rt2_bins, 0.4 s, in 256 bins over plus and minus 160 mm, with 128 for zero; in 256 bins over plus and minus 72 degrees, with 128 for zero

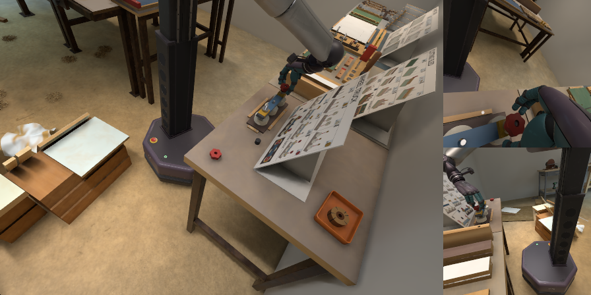R 434 185 922, 1 0 -100, -89 45 -1, 51, tips 15 14 124, 24 79 125, 6 80 126, -10 40 63, -22 40 57. Base. Camera 794 -542 1412, -40 48 -78, 61 77 17

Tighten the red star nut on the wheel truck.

0 128 128 128 128 128 217 122 128 128 128 128 128 128 128 128 128 128 128 129 128 128 129 128 128 128
